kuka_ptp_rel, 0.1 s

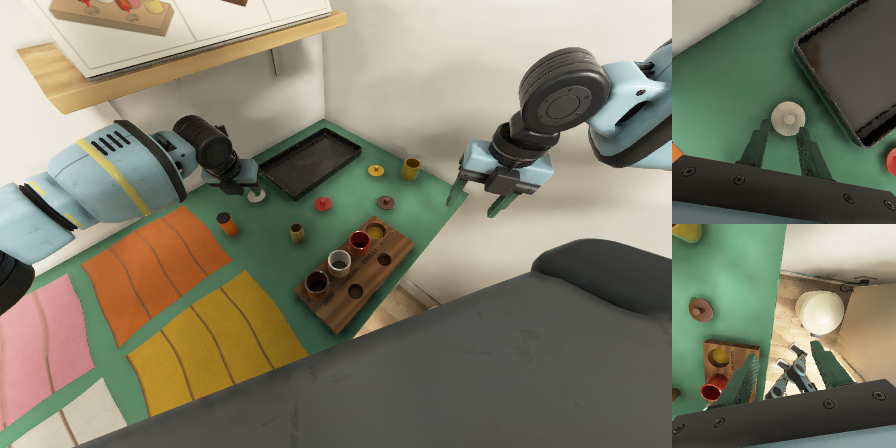R joints -29 101 63 130 96 -90 90, 379 -364 149, 1 -2 -100, -64 -77 1, 66. L joints 113 16 -93 70 73 -67 38, 669 60 48, 33 -12 -94, -33 -94 1, 34. Torso joints 369. Base. Head -19 54. Camera 197 -23 480, 55 -19 -81, -32 -95 0

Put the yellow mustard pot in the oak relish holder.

R: PTP_REL {A1 5.22, A2 -0.54, A3 -5.43, A4 -0.50, A5 -0.03, A6 0.48, A7 -0.32}
L: PTP_REL {A1 0.04, A2 0.05, A3 0.01, A4 0.10, A5 -0.01, A6 -0.02, A7 0.05}
